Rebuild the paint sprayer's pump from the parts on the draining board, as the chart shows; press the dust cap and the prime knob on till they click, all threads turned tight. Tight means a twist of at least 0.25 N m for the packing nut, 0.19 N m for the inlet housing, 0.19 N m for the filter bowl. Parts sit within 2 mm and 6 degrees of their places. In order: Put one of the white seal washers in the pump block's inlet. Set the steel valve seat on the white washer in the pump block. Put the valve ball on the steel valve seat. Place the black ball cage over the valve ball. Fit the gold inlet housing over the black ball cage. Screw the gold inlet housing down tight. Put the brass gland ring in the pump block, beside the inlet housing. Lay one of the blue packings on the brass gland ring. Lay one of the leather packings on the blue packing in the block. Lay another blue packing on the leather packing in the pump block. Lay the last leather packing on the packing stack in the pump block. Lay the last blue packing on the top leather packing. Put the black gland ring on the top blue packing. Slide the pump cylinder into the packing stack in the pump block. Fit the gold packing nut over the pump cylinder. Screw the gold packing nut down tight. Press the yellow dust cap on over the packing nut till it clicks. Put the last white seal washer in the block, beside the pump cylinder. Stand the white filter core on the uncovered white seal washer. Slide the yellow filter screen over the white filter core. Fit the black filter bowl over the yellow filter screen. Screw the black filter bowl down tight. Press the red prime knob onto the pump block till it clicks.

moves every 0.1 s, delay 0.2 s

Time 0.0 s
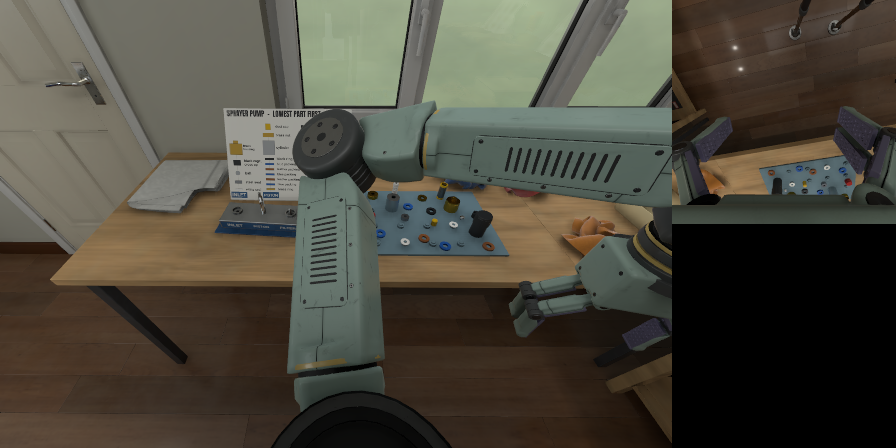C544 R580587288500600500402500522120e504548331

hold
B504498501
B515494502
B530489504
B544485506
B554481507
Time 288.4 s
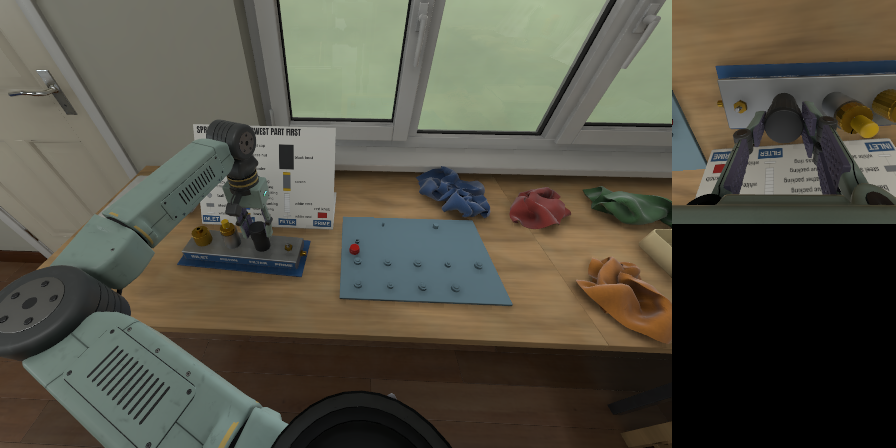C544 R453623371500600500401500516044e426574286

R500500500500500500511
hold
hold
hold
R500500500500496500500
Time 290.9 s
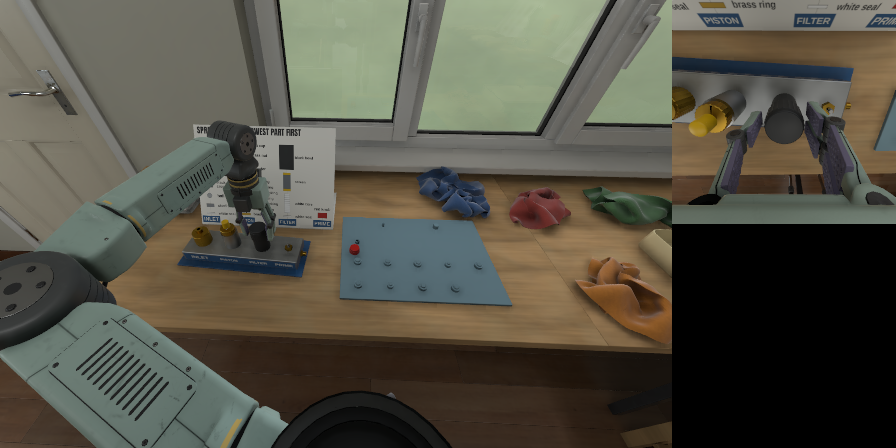C544 R453624371500600500599500514055e427566285

R500500500500520500500
R500500500500544500500
R500500500500555500500
R500500500500557500500e498511499
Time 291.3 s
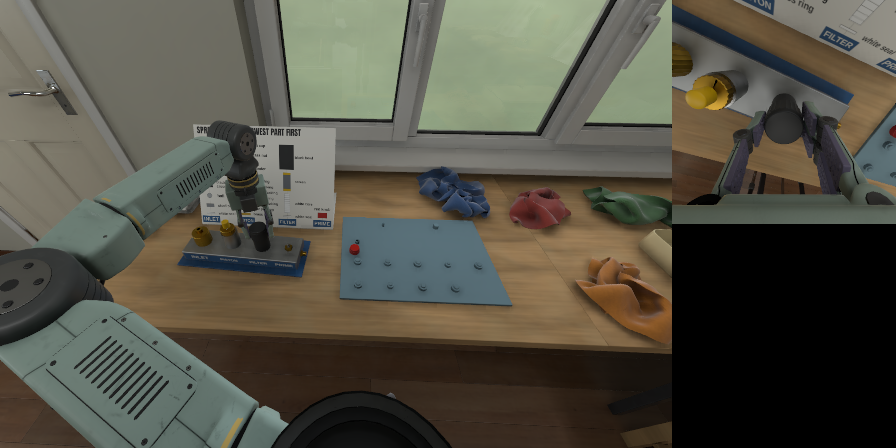C544 R453624371500600500599500515044e427566285

R500500500500557500500
R500500500500557500500
R500500500500556500500
R500500500500556500500
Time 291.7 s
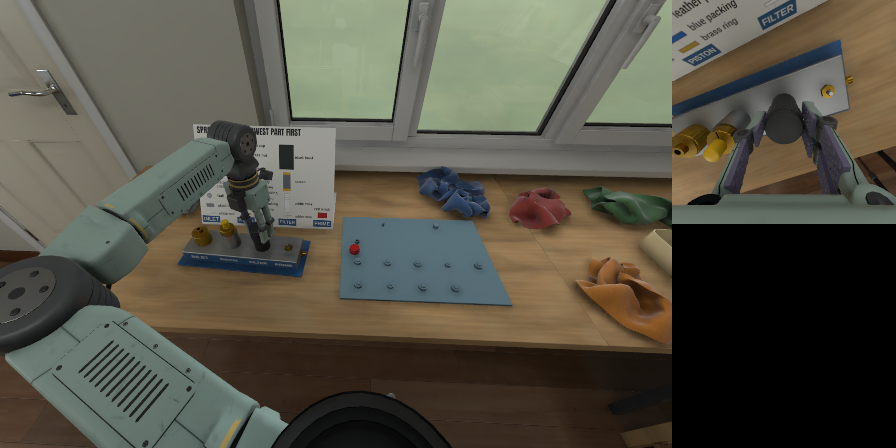C544 R453624371500600500579500438044e426570285

R500500500500557500500
R500500500500557500500
R500500500500557500500
R500500500500557500500
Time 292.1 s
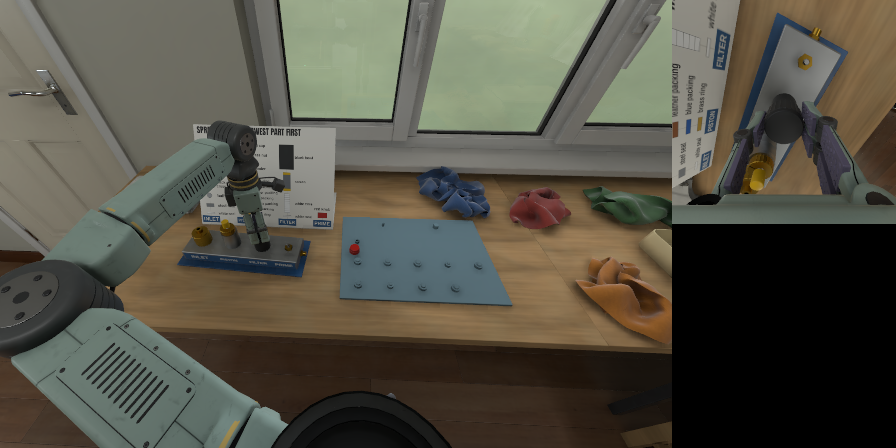C544 R453624371500600500510500401044e426571285

R500500500500556500500
R500500500500558500500
R499500500500558500500
R499500501500554500500
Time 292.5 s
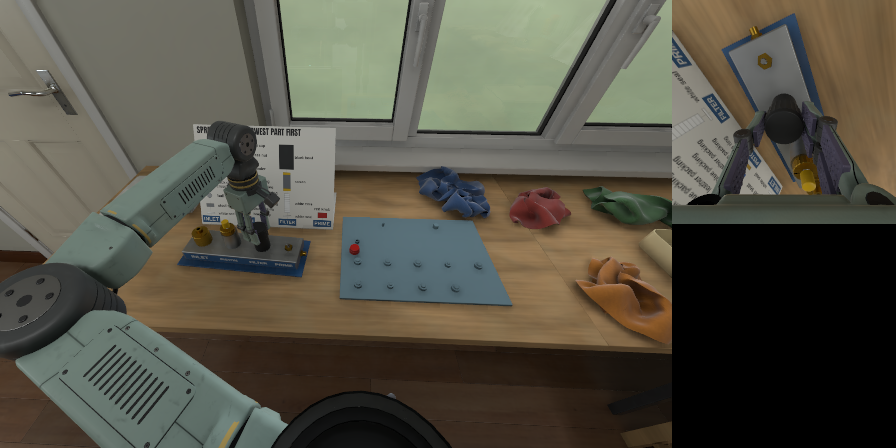C544 R453624371500600500435500424044e426573285

R497500505501538501500
R499500502500517500500
hold
hold
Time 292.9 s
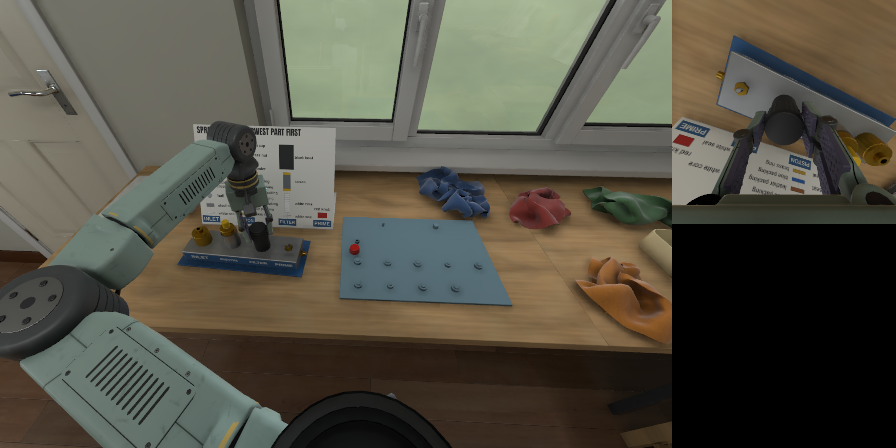C544 R453624371500600499404500473044e426574285

hold
R500500501501501500510
hold
R500500501
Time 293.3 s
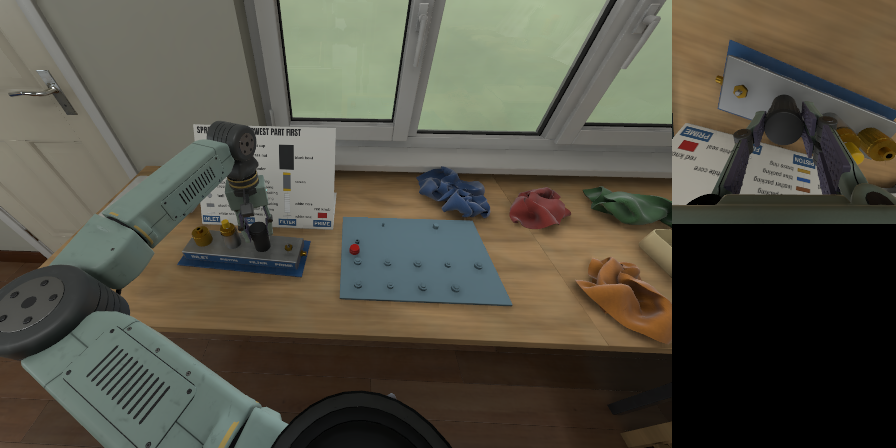C544 R453624371500600499403500475044e426574285

hold
hold
hold
hold
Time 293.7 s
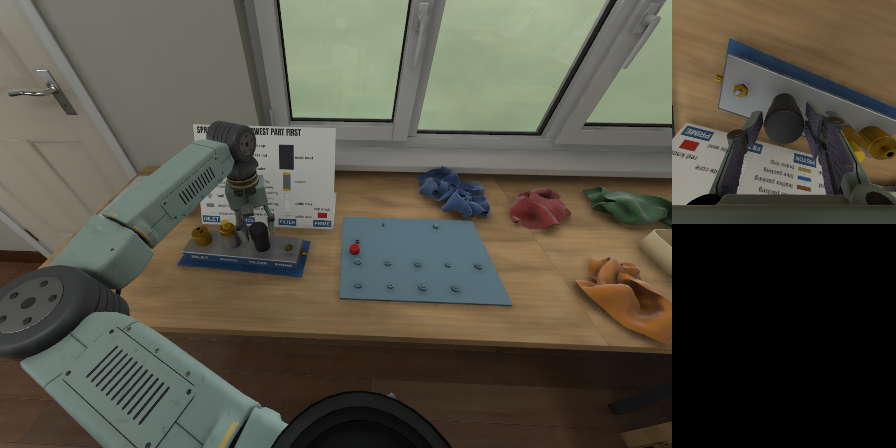C544 R453624371500600500403500476054e426574285

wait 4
R500498500
R500492500
R500484500
R502474500
R507469500
R524480501500499500500
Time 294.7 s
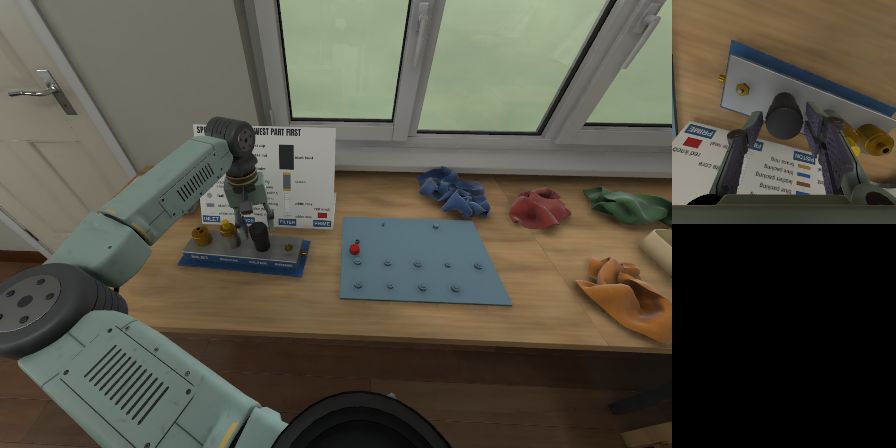C544 R453619371500600500403500476054e427570286

R541496502500498500488
R552509503500497500500
R551513502500495500500e511506521
R551514501500492500500e513507523
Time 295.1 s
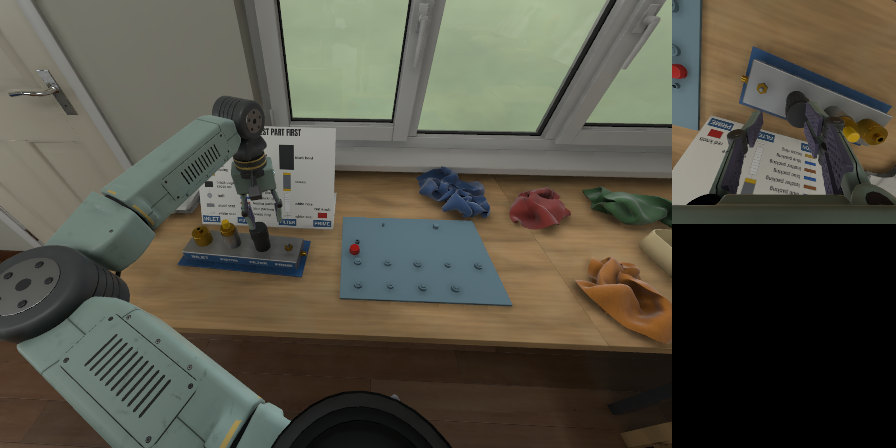C544 R464613372500600500403500474050e430568291

R552516502500490500500
R551516502500489500500
R550516502500489499500
R551515502500491499500
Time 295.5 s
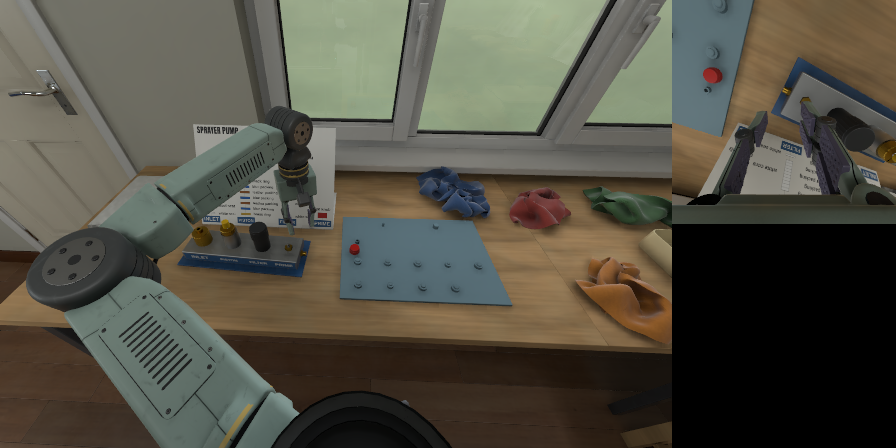C544 R483619372499600500407499464042e434570298

R550516502500493499500
R548518501500496500500
R542520501
R528520501
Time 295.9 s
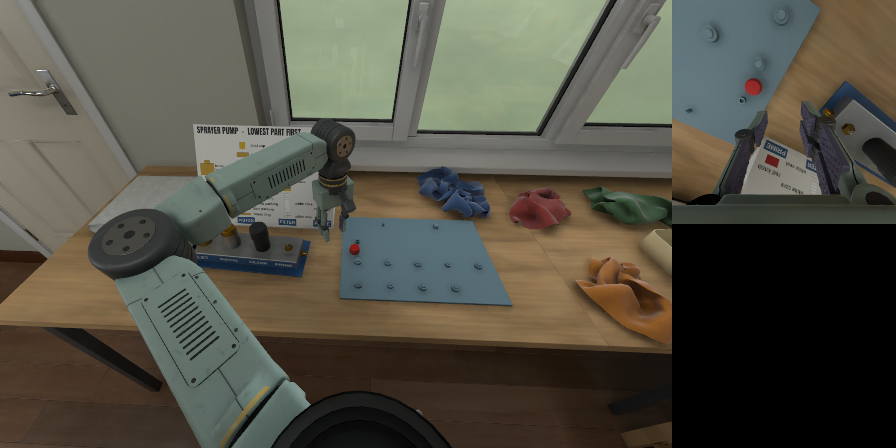C544 R506626373500600500413500451042e444572311

R513518501
R503511500
hold
hold
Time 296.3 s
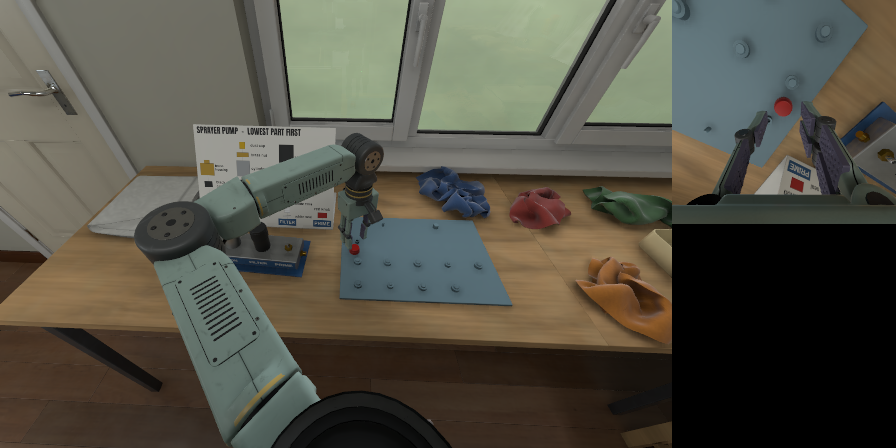C544 R516634374499600500413499451042e448575315

hold
hold
R500507501
R500515501
R500521500
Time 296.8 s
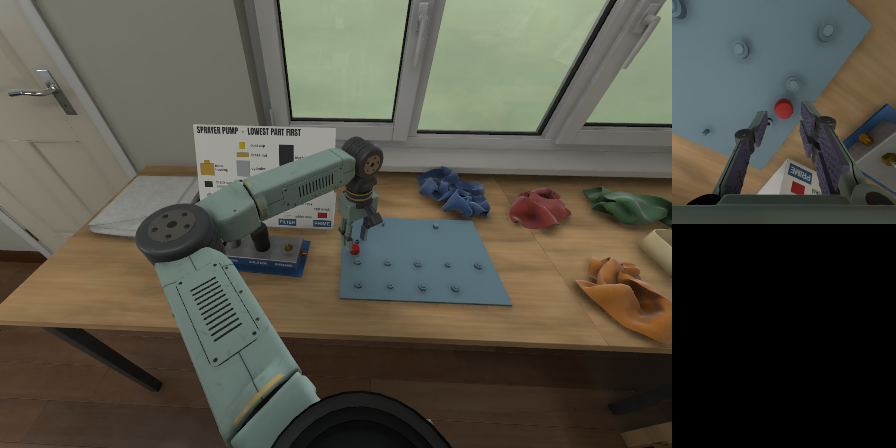C544 R516634374500600500413500451042e448575315

R500520500500499500475
R500513500
R500506500500500500500
hold
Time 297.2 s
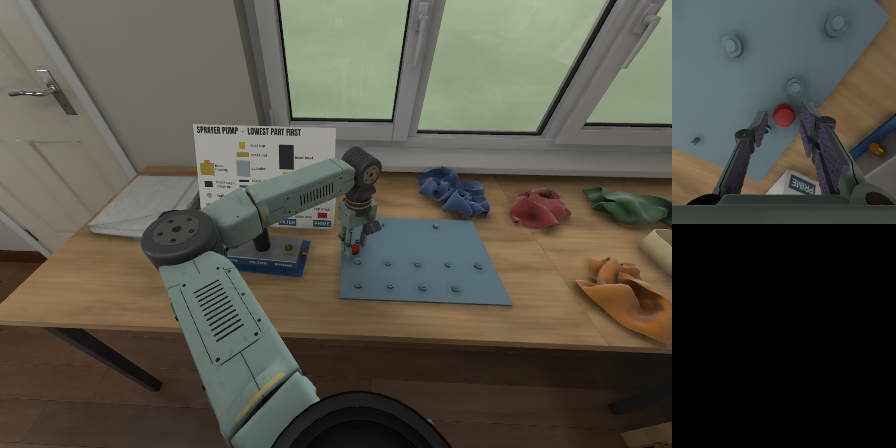C544 R516642374500600500413500450037e448579315

hold
hold
hold
R500493500
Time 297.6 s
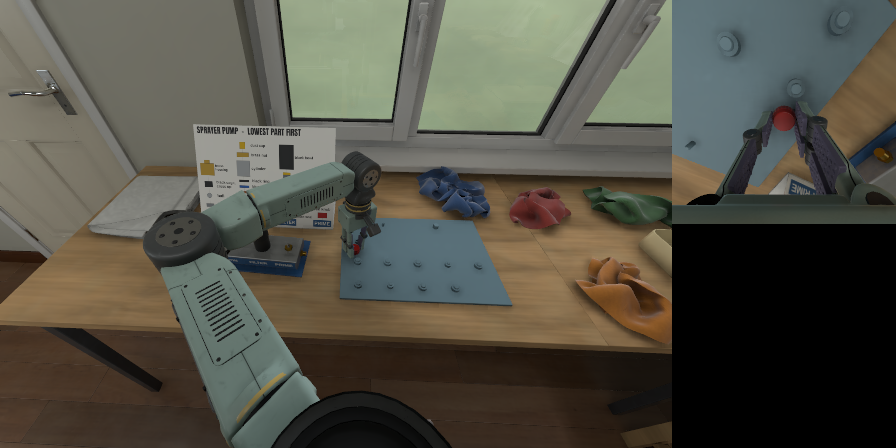C544 R516643374500600500413500451028e448579315

R499484500500499500500
R491474499500496500500
R481469498500492500500
R467475497500488500500
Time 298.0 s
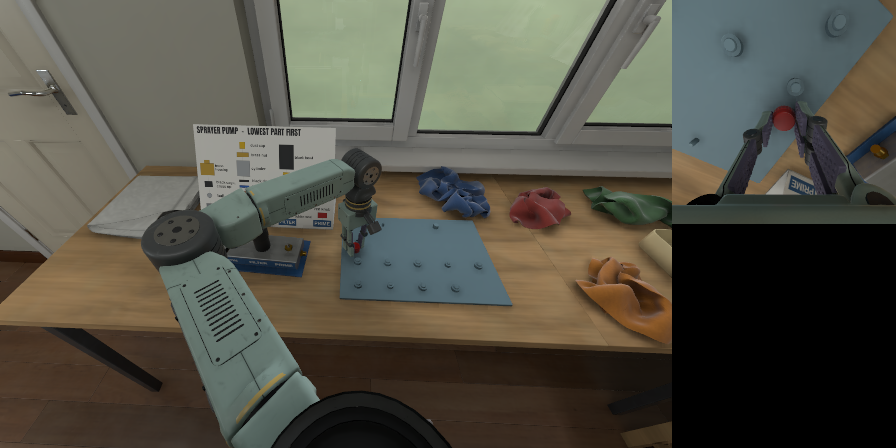C544 R516638374500600500413500450028e447576314

R455483496500485500500
R449488495499482500500
R448488495499481500500e477498472
R449488495500482500500
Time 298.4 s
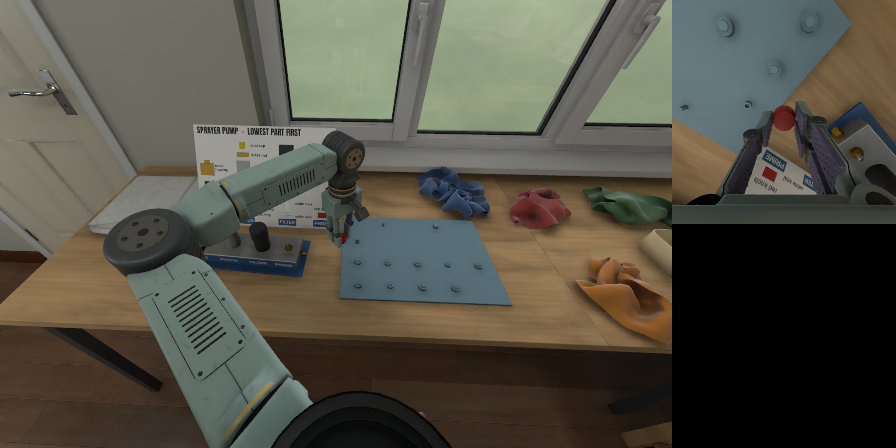C544 R501629372500600500424500435028e438572304

R450490495500483500500
R453494495500486500500
R458499496500489500500
R473507498500494501500
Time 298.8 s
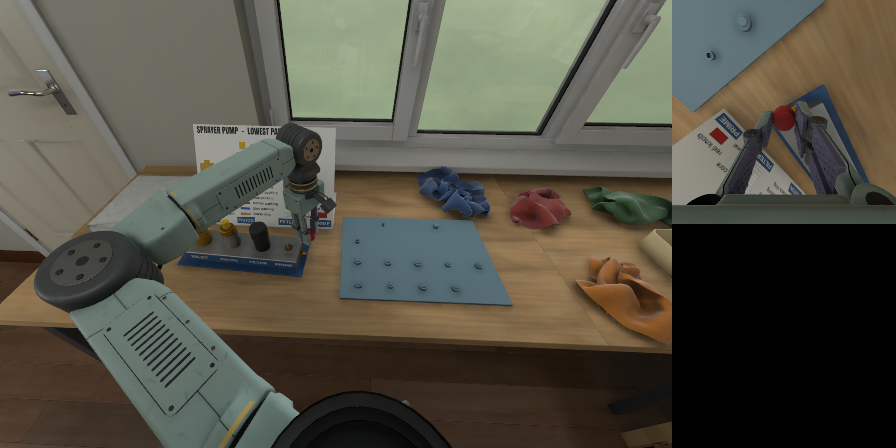C544 R480624370501600500443500418028e430571293

R488513499
R498511500
hold
hold
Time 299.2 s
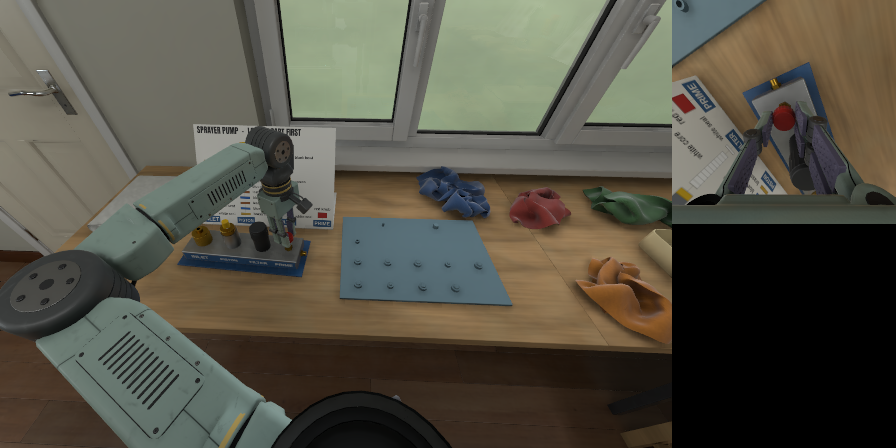C544 R471628369500600500449500414028e428573289

hold
R500500500
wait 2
R500502500
R499505500
R499507500
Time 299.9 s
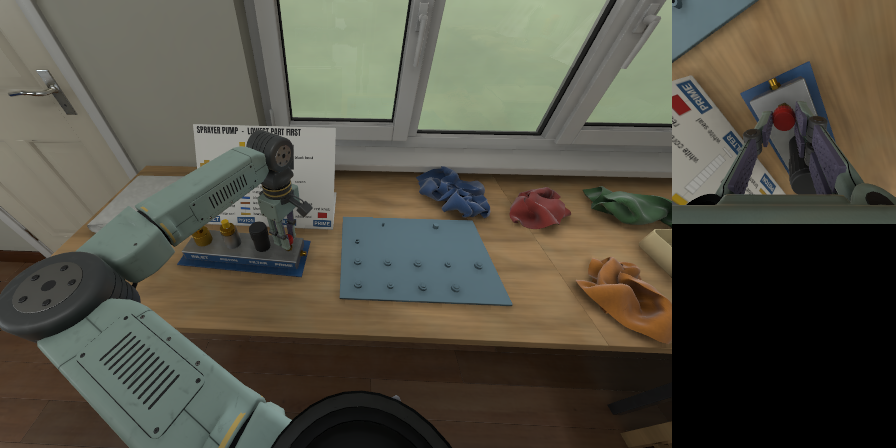C544 R471628369500600500449500414028e428573289

R500507501
R500506501
R500506500
hold
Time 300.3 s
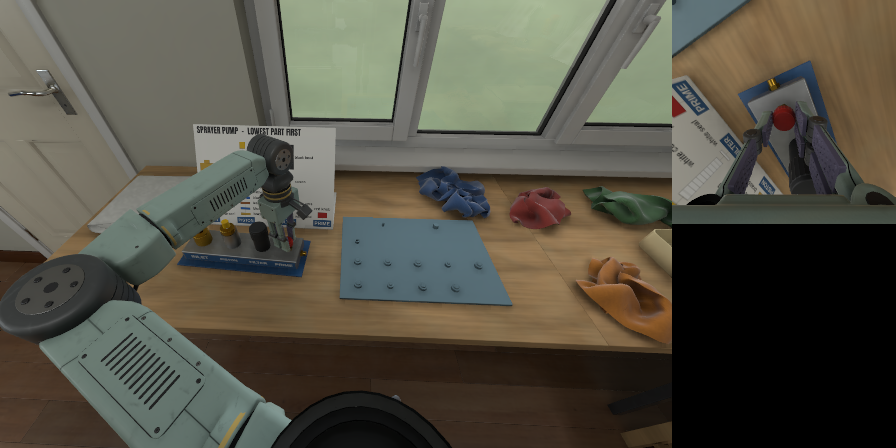C544 R471631369500600500449500414028e428574289

hold
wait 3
R500502500
R500504500
R500505500
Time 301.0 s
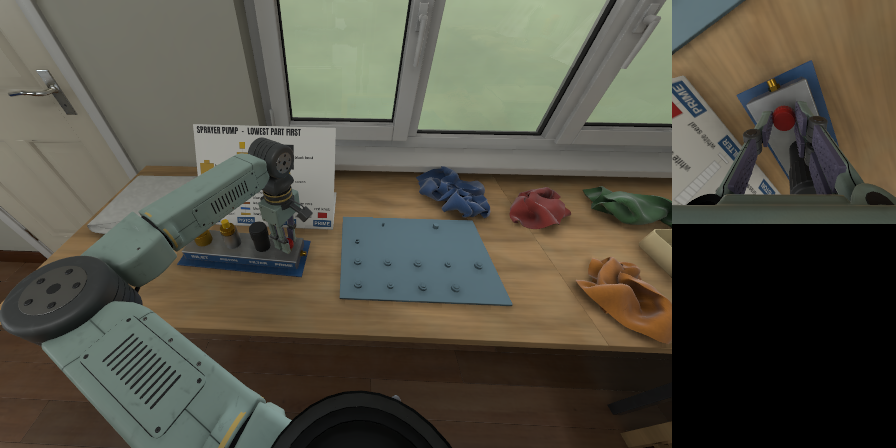C544 R470632369500600500449500414028e428575289

R500506500
R500508500
R500509500
hold
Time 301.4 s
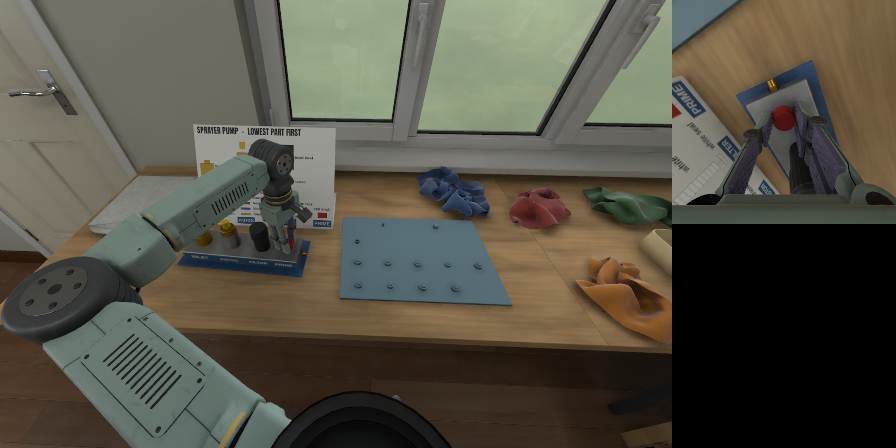C544 R470633369500600500449500414028e428575290

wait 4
R500506500
R500503500
R500500500
R500497500
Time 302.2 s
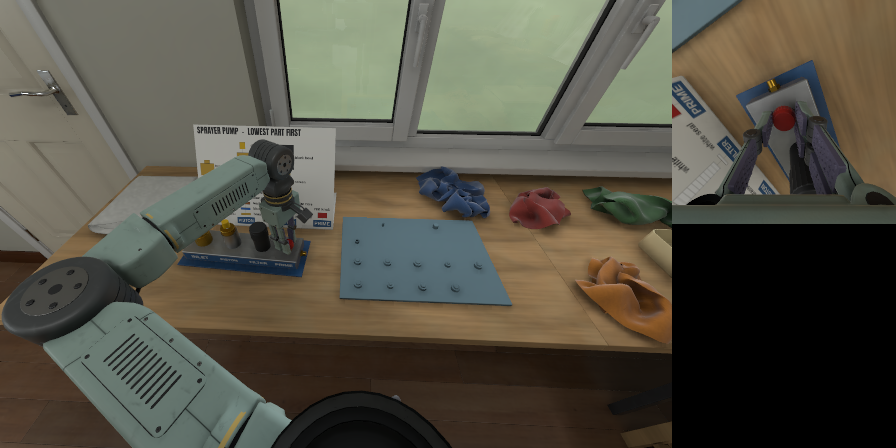C544 R470633370500600500449500414028e428575290

hold
hold
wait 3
R500497500500500500510
hold
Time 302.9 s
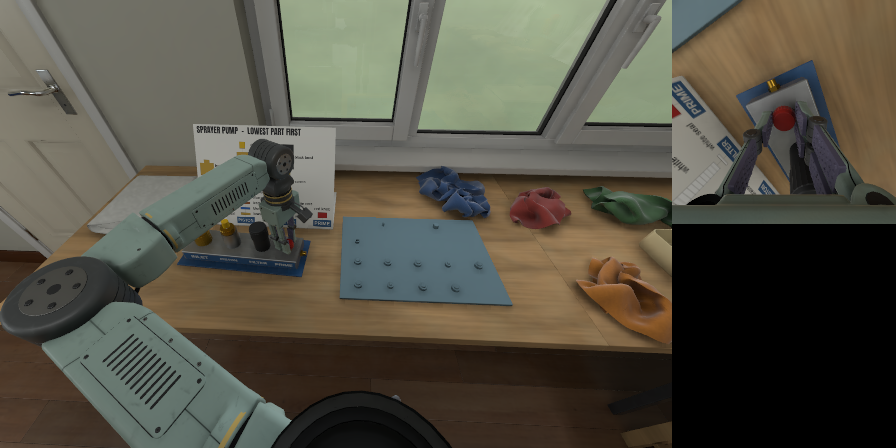C544 R471633369500600500449500414028e428575289

hold
hold
R500497500
R500490500
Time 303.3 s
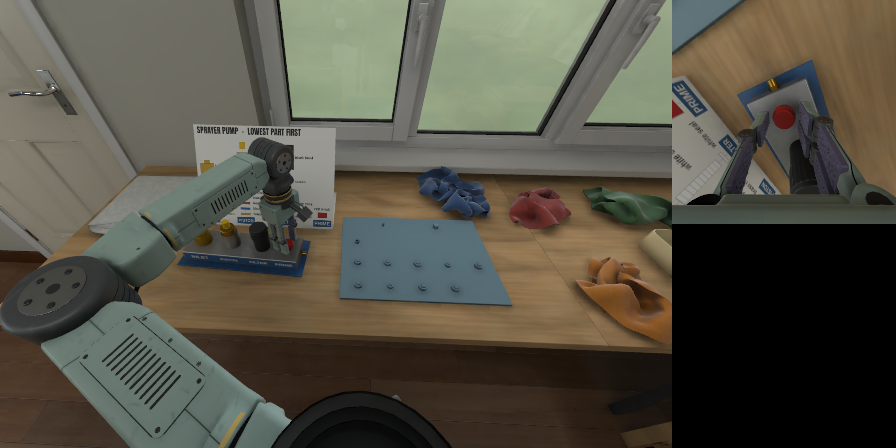C544 R471632369500600500449500414038e428574289

R500479500
R500466500
R500456499
R500451498
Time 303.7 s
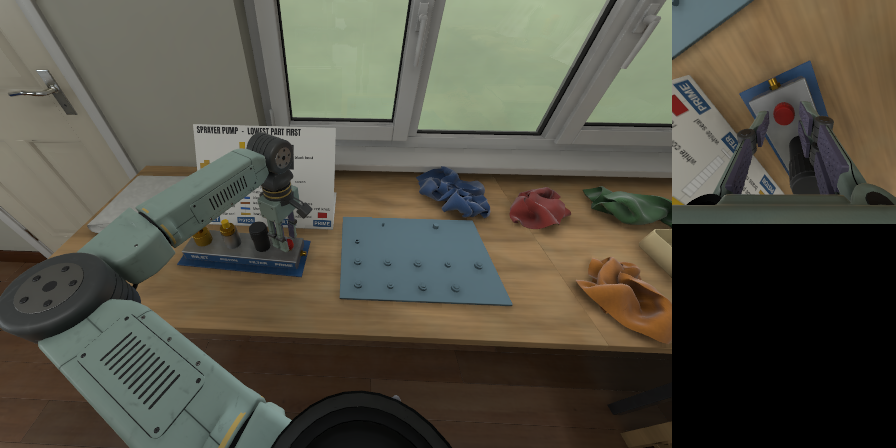C544 R471626369500600500449500414038e428570289

R503457489
R508469474
R512478460499500500532
R513485454
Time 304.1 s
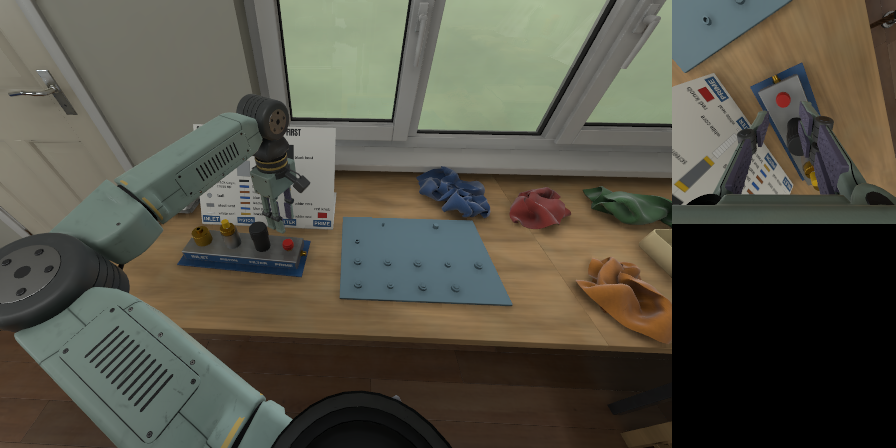C544 R471608366500600501449500414038e429561286

R514488454e490488469
R513490457e494480468
R511491462e496481471
R508494473
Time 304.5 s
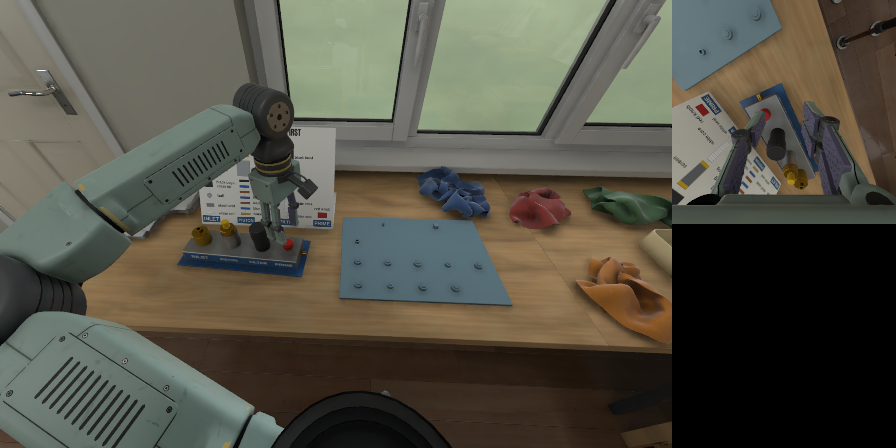C544 R477601348499600501449500414056e425556274

R505497485
R502499494
hold
hold
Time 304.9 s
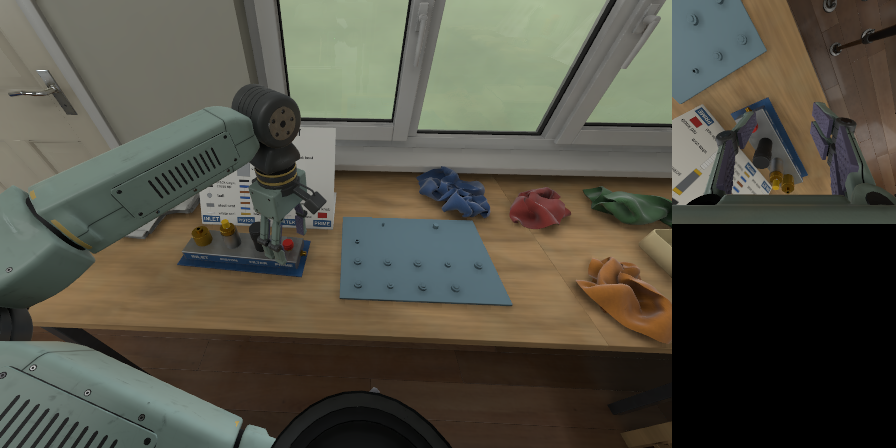C544 R480599338499600500449500414070e424553269

hold
hold
hold
hold
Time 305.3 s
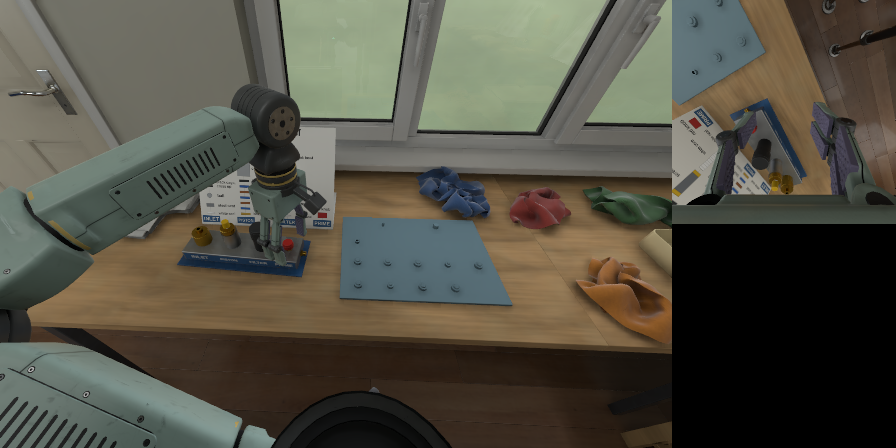C544 R480599338500600500449500414070e424553269

hold
hold
hold
hold
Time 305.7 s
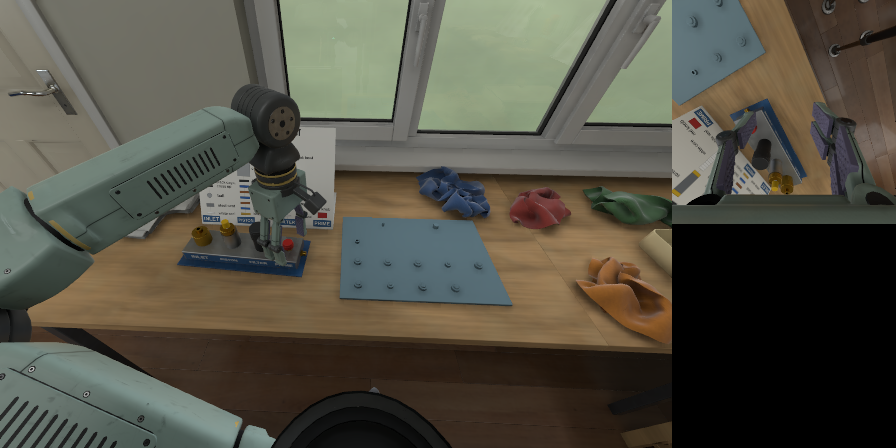C544 R480599338500600500449500414070e424553269

hold
hold
hold
hold
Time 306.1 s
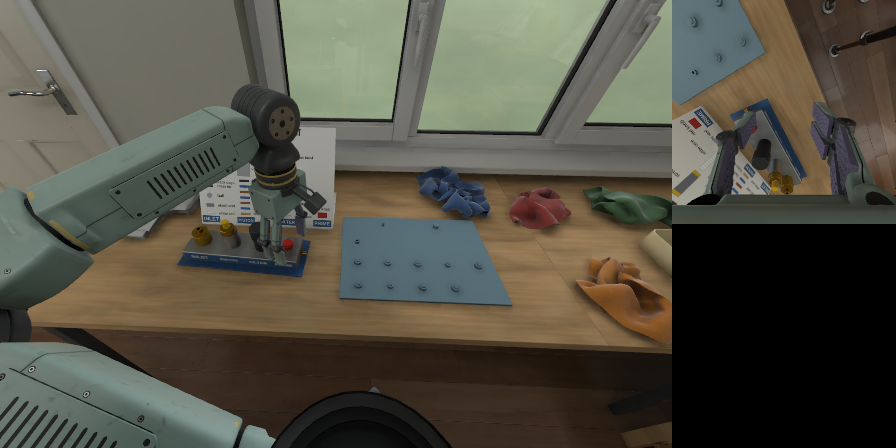C544 R480599338500600500449500414070e424553269

done
